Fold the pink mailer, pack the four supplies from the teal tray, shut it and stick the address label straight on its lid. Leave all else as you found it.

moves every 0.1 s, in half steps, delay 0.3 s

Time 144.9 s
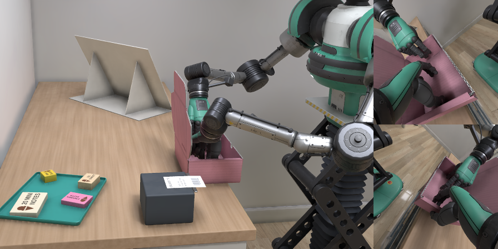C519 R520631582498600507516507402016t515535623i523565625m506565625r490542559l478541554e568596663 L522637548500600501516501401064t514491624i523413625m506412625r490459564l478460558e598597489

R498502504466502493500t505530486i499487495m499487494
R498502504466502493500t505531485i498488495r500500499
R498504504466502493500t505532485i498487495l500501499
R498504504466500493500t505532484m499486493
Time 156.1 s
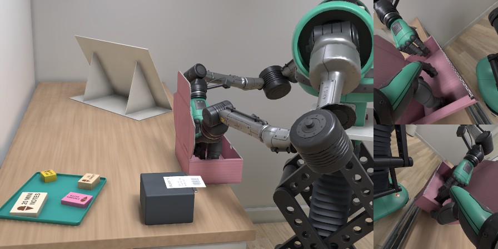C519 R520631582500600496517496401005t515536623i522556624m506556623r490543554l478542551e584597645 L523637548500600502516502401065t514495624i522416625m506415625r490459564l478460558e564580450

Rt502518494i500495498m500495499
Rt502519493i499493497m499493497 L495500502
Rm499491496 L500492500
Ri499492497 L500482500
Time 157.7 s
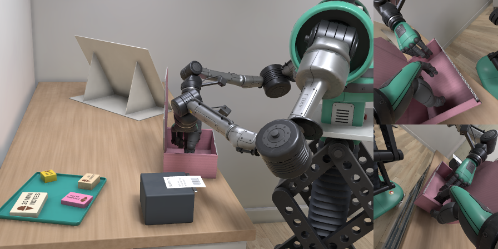C519 R512631593500600495498495400004t515538623i524557624m506557624r490543556l478541551e586596649 L508634559501600502496502400065t515494624i523413626m506413625r490460566l479460559e550590466

R473508539501522498500 L446500543502520501500
R471508538503522499500 L446500543502522501500
R471508540503524499500 L447500541500522500500
R472508536503522499500 L450502538500520500500
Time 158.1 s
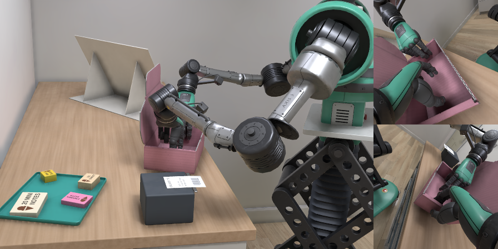C519 R506631600499600495482495402004t516538623i524557624m506557624r490543556l478541551e587595650 L497634568502600501480502402065t515494624i523413626m506413625r490460566l479460559e540593480

R481508525503514499500 L468514526
L487526510499504502500
L499532497
R500508504501502498500 L502528496500500500500
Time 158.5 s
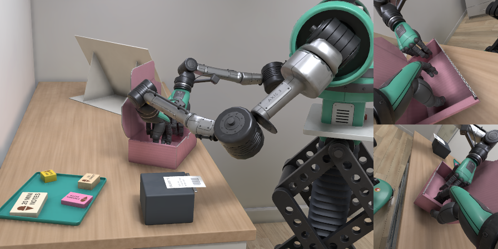C519 R502631606498600495469495405004t516538623i524557624m506557624r490543556l478541551e587594652 L488634575502600501467502406065t515494624i523413626m506413625r490460566l479460559e532591494

L503526497
L502526496499500497500t501500501m500499501
Rt501517494i498491497m500490495
hold
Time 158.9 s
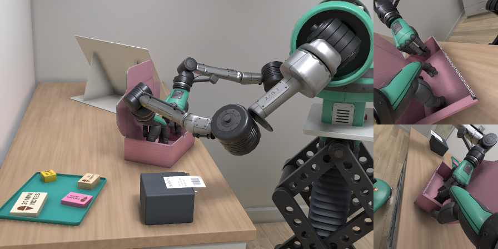C519 R500631608498600496465495406004t515538623i524557624m506557624r490543556l478541551e587594652 L485637577501600501464502407066t515494624i523413626m506413625r490460566l479460559e531591497

hold
R497506503501500498500t501508497i499496498m499495498
R495502502t500500499i501500500m499500500 Lm501498501
R495502502500500500500t500499500i501501500m500501500 Li501499500
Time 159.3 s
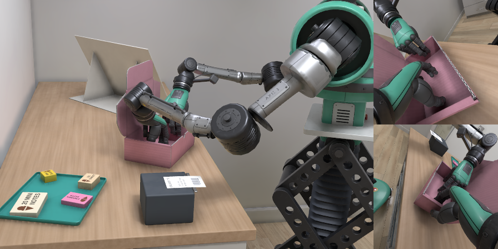C519 R500631608498600496465495406004t515538623i523557625m507557624r490543556l478541551e587594652 L485637578501600501464501407065t515494624i523413625m506414625r490460566l479460559e531591497

Rt500499500i500502500m500502500
Rt500498500i500502500m500502500 Lm500497502
R496494500498502499500t500501500i499500500m500499500
R497456503485512500500t500494500i500505500m500505500r500499502l500499501
R495416507469522502500t500490500i500509500m500509500r500500504 Lt501499500m500496501
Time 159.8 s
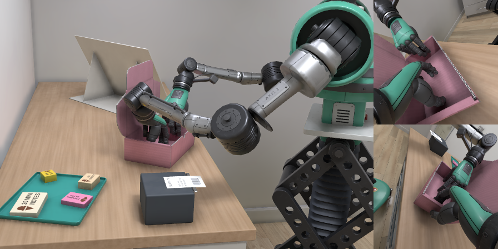C519 R500631608498600495465495406009t515536624i524560625m506559624r490543556l478541551e586594651 L485637578501600501464501407066t515494624i524413625m507414625r490460566l479460559e531591497

R498416516466524503500t500489501m500509501r500498506l501498505 Li499500500
R499444528473520502500t500493501r500499503l501499504
R500474554474520500500r500497504 Lm500496502
R500492580470522500500r500498504l500500504
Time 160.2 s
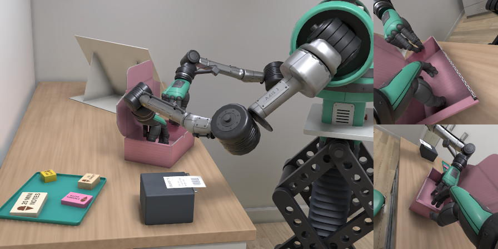C519 R500620608496598482457482412022t515529624i523566625m506566624r490543559l478541552e589594653 L485637578501600501464502407066t515494624i524412625m506414625r490460566l479460559e531591497

R501502598466524503500 Lm500495502
R498502601466524503500l500500503
R485504580471522503500r500501501
R464504557473520502500r500501501
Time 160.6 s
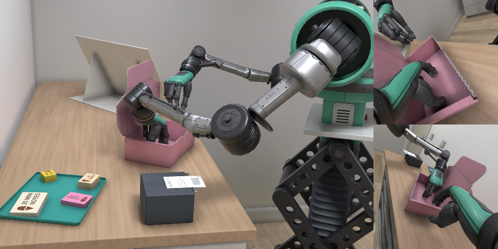C519 R500614620490593464445465424030t515524625i523569625m506569625r490540564l478539557e595596656 L485637578501600501464502407066t515494624i523412625m506413625r490460566l479460559e531591497

R429506542470522500500 Lt500499501
R405506537467524502500
R421506509476512501500 Lm500494501
R452504476491496501500
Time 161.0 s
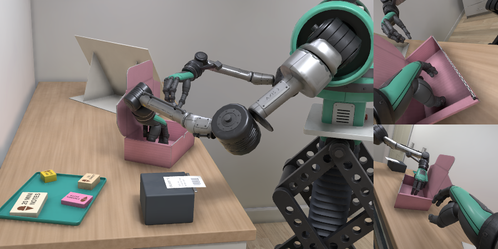C519 R496614634481583448436449442030t515524625i523569625m506569625r490540566l478539559e599597657 L485637578501600502464502407066t515494624i523412625m506413625r490460566l479460559e531591497

R473500454499488502500
R483500452502486501500
R510504461505492504500
R538504466511500511500
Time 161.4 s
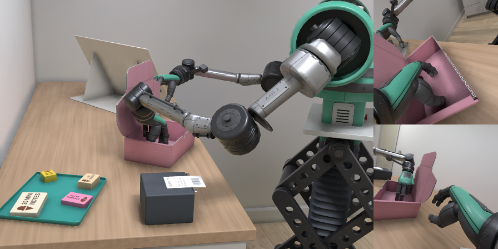C519 R483614634478575437434441453030t515524625i523569625m506569625r490540566l478540559e586594652 L485637578501600501464501407066t515493625i523412625m506413625r490460566l479460559e531591497

R553506461518512520500 Lm500494501
R548502446524520527500
R532500431526526526500i501500501e600546487
R516498424524532521500 Lt500499500
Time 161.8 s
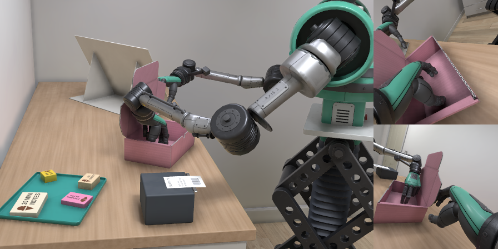C519 R486614626476577441438441448030t515524625i523569625m506569625r490540566l478540559e589597650 L485637578501600501464501407065t515493625i523412625m507413625r490460566l479460559e531591497

R498496421514538512500i502501501 Lt501499499m500493502
R486496429504538506500i502503501
R484496450500526504500i500501500m501505501
R489498485499508502500 Lm500492502
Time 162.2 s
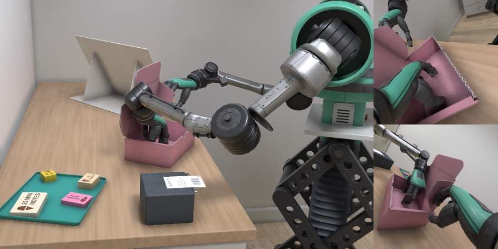C519 R492614615454580461437440451028t515524625i523568625m506567625r490540566l478540559e608606648 L485637578501600501464501407066t515494625i523412625m506413625r490460566l479460559e531591497

R500504530501480498500m501506502 L503526497
R506508570498460495500
R499506592489458489500 Lt501501501
R497502592481464484500m500502500
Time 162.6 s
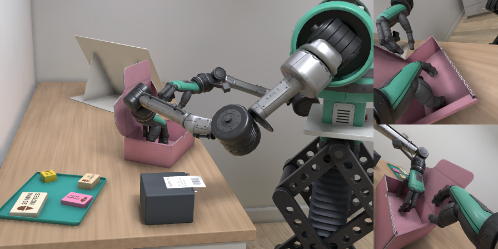C519 R490613607447579468432438460029t515524625i524569626m506568625r490540566l478540559e612610641 L485637577501600502464502407065t515493624i523412625m506412625r490460566l479460559e531592497

R534500570484478487500m500499500
R574500547m500498499
R568502524
hold
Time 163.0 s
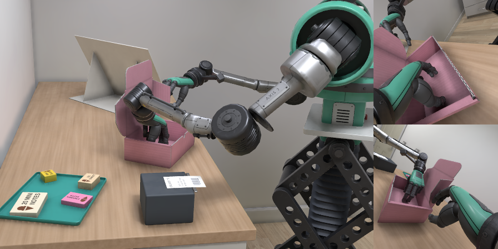C519 R492614623464579450441439447031t515524625i524569626m507572626r490540566l478540559e604602652 L485637577501600502464502407066t515494624i523412625m506413625r490460566l479460559e531592497

hold
R494504500
Lm500492501
R510502491507510492500t500495500i500505500m500505500
